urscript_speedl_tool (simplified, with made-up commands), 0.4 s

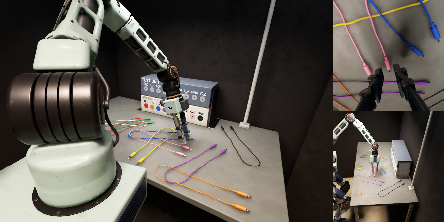R 90 390 634, 29 94 -18, 51 1 86, 26. Base. Camera 444, 1 39 92, 100 -3 0

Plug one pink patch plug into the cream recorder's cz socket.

speedl(in_tool([0.020, 0.000, 0.061, 0.00, 0.00, 0.00]), a=5)
rq_move(207)
set_base([0.000, 0.000, 0.000])
